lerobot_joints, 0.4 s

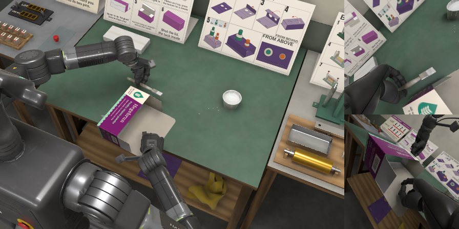R joints 7 46 -41 125 13 -50 36, 369 -132 794, 16 15 -98, 89 41 21, 0, tips 32 78 95, 29 110 121, 5 40 64, -10 38 59, -22 37 54. L joints 75 8 -78 60 55 -74 47, 591 9 876, -26 2 -97, -96 9 26, 8, tips 14 -34 124, 24 -58 125, 6 -58 125, -10 -42 56, -22 -42 51. Torso joints 310. Base. Camera -232 -493 1976, 54 24 -81, 42 -91 1
{"right_j1.pos": 7.1, "right_j2.pos": 45.7, "right_j3.pos": -41.2, "right_j4.pos": 125.3, "right_j5.pos": 13.5, "right_j6.pos": -50.2, "right_j7.pos": 36.1, "right_grip.pos": 0, "right_thumb_x.pos": 32.3, "right_thumb_y.pos": 78.0, "right_thumb_z.pos": 94.6, "right_index_x.pos": 28.6, "right_index_y.pos": 109.9, "right_index_z.pos": 121.3, "right_middle_x.pos": 5.4, "right_middle_y.pos": 40.4, "right_middle_z.pos": 64.2, "right_ring_x.pos": -9.9, "right_ring_y.pos": 37.5, "right_ring_z.pos": 58.7, "right_little_x.pos": -22.3, "right_little_y.pos": 37.1, "right_little_z.pos": 54.1, "left_j1.pos": 74.8, "left_j2.pos": 8.0, "left_j3.pos": -77.7, "left_j4.pos": 59.8, "left_j5.pos": 54.8, "left_j6.pos": -74.3, "left_j7.pos": 46.8, "left_grip.pos": 9, "left_thumb_x.pos": 14.4, "left_thumb_y.pos": -34.4, "left_thumb_z.pos": 124.1, "left_index_x.pos": 23.6, "left_index_y.pos": -57.5, "left_index_z.pos": 125.0, "left_middle_x.pos": 5.6, "left_middle_y.pos": -58.0, "left_middle_z.pos": 124.9, "left_ring_x.pos": -10.0, "left_ring_y.pos": -42.4, "left_ring_z.pos": 56.1, "left_little_x.pos": -21.8, "left_little_y.pos": -41.6, "left_little_z.pos": 50.6, "t1.pos": 309.9, "forward.pos": 0.0, "left.pos": 0.0, "turn_left.pos": 0.0}

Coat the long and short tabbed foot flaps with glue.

{"right_j1.pos": 7.4, "right_j2.pos": 45.5, "right_j3.pos": -41.6, "right_j4.pos": 124.8, "right_j5.pos": 13.8, "right_j6.pos": -50.9, "right_j7.pos": 35.9, "right_grip.pos": 0, "right_thumb_x.pos": 32.7, "right_thumb_y.pos": 78.1, "right_thumb_z.pos": 95.3, "right_index_x.pos": 27.0, "right_index_y.pos": 102.0, "right_index_z.pos": 124.0, "right_middle_x.pos": 5.4, "right_middle_y.pos": 40.4, "right_middle_z.pos": 64.1, "right_ring_x.pos": -9.8, "right_ring_y.pos": 37.9, "right_ring_z.pos": 59.1, "right_little_x.pos": -22.2, "right_little_y.pos": 37.1, "right_little_z.pos": 54.0, "left_j1.pos": 74.9, "left_j2.pos": 14.7, "left_j3.pos": -77.1, "left_j4.pos": 58.1, "left_j5.pos": 58.1, "left_j6.pos": -70.9, "left_j7.pos": 39.0, "left_grip.pos": 0, "left_thumb_x.pos": 16.4, "left_thumb_y.pos": -45.4, "left_thumb_z.pos": 121.2, "left_index_x.pos": 22.6, "left_index_y.pos": -53.5, "left_index_z.pos": 124.0, "left_middle_x.pos": 5.3, "left_middle_y.pos": -54.2, "left_middle_z.pos": 123.4, "left_ring_x.pos": -10.5, "left_ring_y.pos": -41.9, "left_ring_z.pos": 56.8, "left_little_x.pos": -21.1, "left_little_y.pos": -40.7, "left_little_z.pos": 51.3, "t1.pos": 310.6, "forward.pos": 0.1, "left.pos": 0.0, "turn_left.pos": 0.0}
